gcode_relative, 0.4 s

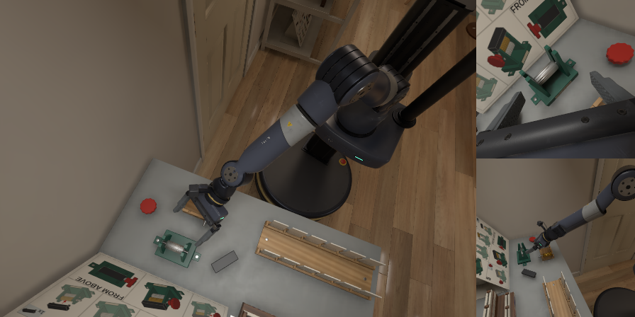R 723 -254 95, 74 -20 -64, -32 -94 -8, 110. Camera 782 -117 859, -38 -17 -91, -57 82 9

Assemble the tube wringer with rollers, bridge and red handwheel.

G91 G1 X-24.2 Y9.6 Z0.3 A0.1 B2.1 C-15.8 S110.0
